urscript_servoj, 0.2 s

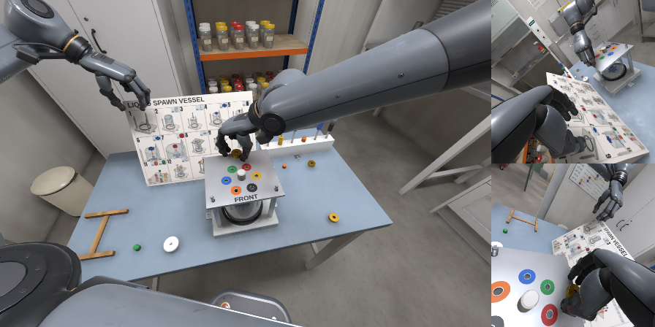R joints 132 46 -113 119 123 -17 5, 461 106 198, 0 4 -100, 28 96 4, 35, tips 17 21 123, 26 72 125, 6 73 124, -13 41 64. L joints 62 96 -57 70 -43 88 102, 523 421 281, 0 0 -100, -34 94 0, 40, tips 16 -18 123, 26 -75 125, 6 -75 125, -13 -40 67. Torso joints 587. Base. Head 10 48. Camera 128 14 540, 66 12 -74, 18 -98 0
servoj([2.2963, 0.8034, -1.9794, 2.0775, 2.1426, -0.3021, 0.0902]) # right
rq_move(161) # right
set_thumb([0.017, 0.021, 0.123]) # right
set_index([0.026, 0.072, 0.125]) # right
set_middle([0.006, 0.073, 0.124]) # right
set_ring([-0.013, 0.041, 0.064]) # right
servoj([1.0763, 1.6691, -0.9963, 1.2202, -0.7582, 1.5372, 1.7842]) # left
rq_move(149) # left
set_thumb([0.016, -0.018, 0.123]) # left
set_index([0.026, -0.075, 0.125]) # left
set_middle([0.006, -0.075, 0.125]) # left
set_ring([-0.013, -0.040, 0.067]) # left
set_torso([0.587])
set_base([0.000, 0.000, 0.0000])
set_head([0.1790, 0.8385])

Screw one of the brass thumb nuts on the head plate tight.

servoj([2.0077, 0.8646, -1.6969, 1.9731, 2.2192, -0.5600, -0.2914]) # right
rq_move(162) # right
set_index([0.026, 0.073, 0.125]) # right
set_ring([-0.013, 0.041, 0.066]) # right
servoj([1.0709, 1.6713, -0.9974, 1.2210, -0.7545, 1.5352, 1.7791]) # left
rq_move(148) # left
set_thumb([0.017, -0.018, 0.123]) # left
set_torso([0.589])
set_base([0.000, 0.000, -0.0003])
